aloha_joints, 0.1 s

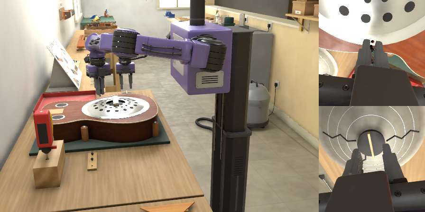R joints 132 110 41 137 -66 -116 -19, 323 -370 66, 0 1 -100, 100 0 0, 36. L joints 101 -1 78 78 74 97 -23, 457 -107 121, 0 0 -100, 94 34 0, 8. Torso joints 784. Base. Camera 439 1378 552, -15 -93 -32, -99 17 -2
[1.759, -0.025, 1.368, 1.358, 1.284, 1.694, -0.396, 0.09, 2.312, 1.926, 0.722, 2.393, -1.160, -2.018, -0.335, 0.38, 0.784, 0.000, 0.000, 0.000]

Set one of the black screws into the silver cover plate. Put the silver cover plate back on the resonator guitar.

[1.755, -0.024, 1.366, 1.357, 1.282, 1.691, -0.396, 0.00, 2.312, 1.926, 0.722, 2.393, -1.159, -2.018, -0.335, 0.38, 0.784, 0.000, 0.000, 0.000]
